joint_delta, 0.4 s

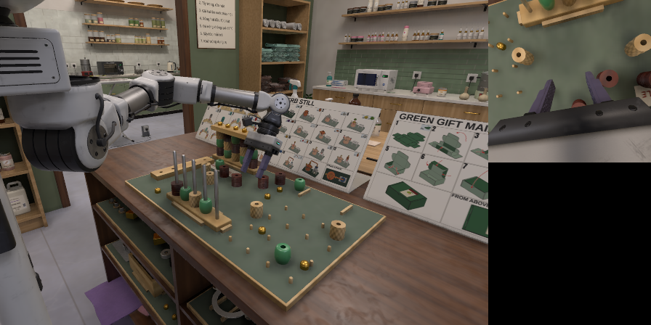R joints -42 100 101 84 59 103 139, 710 11 90, -50 -1 -86, -1 100 0, 56. Torso joints 605. Base. Camera 137 -560 431, 64 68 -36, 73 -69 1

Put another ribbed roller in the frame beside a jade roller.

R583485518325523538586500 B500500500
